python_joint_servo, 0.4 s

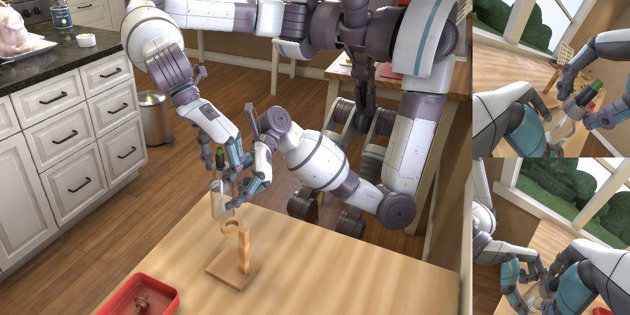R joints 132 48 -102 108 117 -53 -38, 662 -74 144, 1 0 -100, 2 100 0, 39, tips 21 28 153, 31 88 155, 5 88 155. L joints 49 7 -51 125 -42 -96 124, 654 -68 61, 79 -39 -46, -42 -90 4, 32, tips 21 -22 153, 22 -93 154, 9 -55 79. Torso joints 385. Base. Camera 1212 387 636, -67 -50 -54, -59 80 -1
right.servo_j([2.306, 0.846, -1.779, 1.889, 2.051, -0.929, -0.666])
right.gripper.move(0.039)
right.move_thumb(0.021, 0.028, 0.153)
right.move_index(0.031, 0.088, 0.155)
right.move_middle(0.005, 0.088, 0.155)
left.servo_j([0.850, 0.116, -0.891, 2.183, -0.728, -1.681, 2.171])
left.gripper.move(0.032)
left.move_thumb(0.021, -0.022, 0.153)
left.move_index(0.022, -0.093, 0.154)
left.move_middle(0.009, -0.055, 0.079)
torso.move(0.385)
base.move(0.000, 0.000, 0.000)

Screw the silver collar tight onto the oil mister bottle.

right.servo_j([2.203, 0.674, -1.659, 1.645, 2.272, -1.432, -1.441])
right.move_thumb(0.021, 0.028, 0.152)
right.move_index(0.031, 0.086, 0.154)
right.move_middle(0.005, 0.087, 0.155)
left.servo_j([0.850, 0.117, -0.891, 2.184, -0.727, -1.680, 2.171])
left.gripper.move(0.017)
left.move_thumb(0.024, -0.057, 0.144)
left.move_index(0.026, -0.059, 0.145)
